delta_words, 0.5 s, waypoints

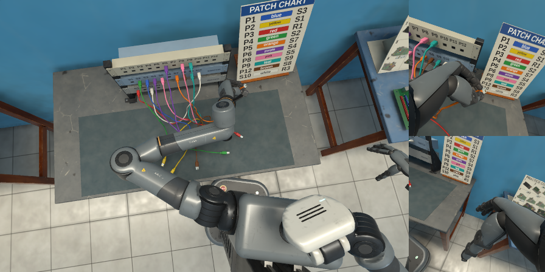R 677 972 101, -30 95 -4, -6 2 100, 96, tips 17 -13 122, 29 106 123, 6 107 125, -18 107 121. L 142 911 396, 68 67 30, 55 -20 -81, 4, tips 19 -36 123, 24 -56 124, 6 -57 125, -14 -42 56. Base. Camera 1196, 0 98 21, 100 0 0

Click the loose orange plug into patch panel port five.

R right 0t500500500i500500500m500500500r500500500 L left 66 up 16 near 7 tipnear 5 ccw 9 tipright 6 close 4t501486495i500506497m500508497r500500500 B500500500
